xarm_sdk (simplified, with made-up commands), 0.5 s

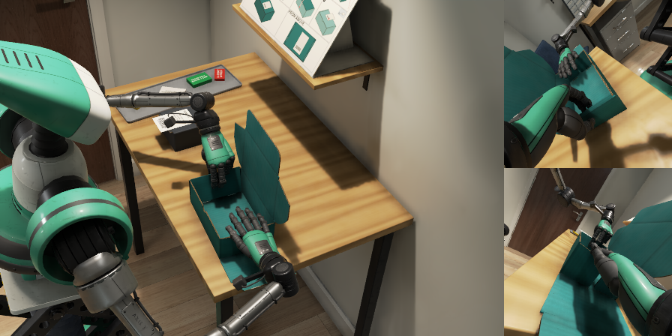R 443 -110 10, -5 56 -83, 12 82 55, 26, tips 50 106 73, 26 141 101, 4 154 102, -17 145 97, -40 124 83. L 467 117 59, 1 -3 -100, 6 100 -3, 10, tips 15 -37 122, 24 -62 124, 6 -62 123, -10 -43 56, -22 -42 51. Base. Camera -45 -1075 1255, 35 66 -66, 89 -45 2
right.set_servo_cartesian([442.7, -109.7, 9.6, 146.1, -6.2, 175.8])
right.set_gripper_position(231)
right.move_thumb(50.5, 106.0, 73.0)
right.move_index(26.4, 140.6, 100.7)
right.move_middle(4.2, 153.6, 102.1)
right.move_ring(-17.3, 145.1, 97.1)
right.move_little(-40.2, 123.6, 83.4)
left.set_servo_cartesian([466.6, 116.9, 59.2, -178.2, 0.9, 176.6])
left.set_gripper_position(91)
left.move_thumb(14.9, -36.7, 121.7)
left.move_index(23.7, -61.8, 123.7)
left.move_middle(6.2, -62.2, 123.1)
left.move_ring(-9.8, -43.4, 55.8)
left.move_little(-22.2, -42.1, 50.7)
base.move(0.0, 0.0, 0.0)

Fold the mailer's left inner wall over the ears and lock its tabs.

right.set_servo_cartesian([442.6, -109.7, -0.2, 146.7, -6.4, 175.8])
right.set_gripper_position(261)
right.move_thumb(50.3, 102.7, 78.5)
right.move_index(27.1, 143.3, 97.1)
right.move_middle(4.8, 153.2, 101.8)
right.move_ring(-17.2, 145.2, 97.0)
right.move_little(-39.2, 121.6, 86.7)
left.set_servo_cartesian([467.2, 116.1, 35.5, -184.2, 0.3, 176.4])
left.set_gripper_position(5)
left.move_thumb(18.8, -61.7, 109.8)
left.move_index(21.5, -50.3, 120.0)
left.move_middle(5.1, -52.0, 118.3)
left.move_ring(-9.8, -43.5, 55.5)
left.move_little(-22.0, -42.1, 50.7)
